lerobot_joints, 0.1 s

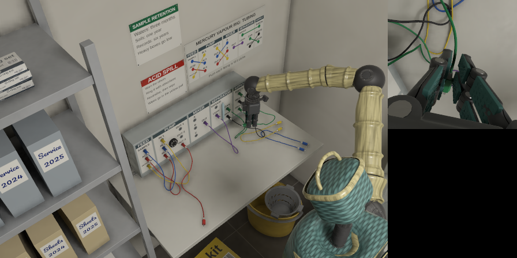R joints 141 46 29 98 -57 -69 -29, 751 -393 157, 0 2 -100, -83 55 1, 13. Torso joints 576. Base. Camera -166 687 1539, 56 -44 -71, -67 -74 -7
{"j1.pos": 141.2, "j2.pos": 45.7, "j3.pos": 29.1, "j4.pos": 97.8, "j5.pos": -56.7, "j6.pos": -69.0, "j7.pos": -29.3, "grip.pos": 12, "t1.pos": 576.1, "forward.pos": 0.0, "left.pos": 0.0, "turn_left.pos": 0.0}

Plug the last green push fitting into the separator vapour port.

{"j1.pos": 140.6, "j2.pos": 43.3, "j3.pos": 28.4, "j4.pos": 96.0, "j5.pos": -54.6, "j6.pos": -67.6, "j7.pos": -20.6, "grip.pos": 0, "t1.pos": 576.4, "forward.pos": 0.0, "left.pos": 0.0, "turn_left.pos": 0.0}
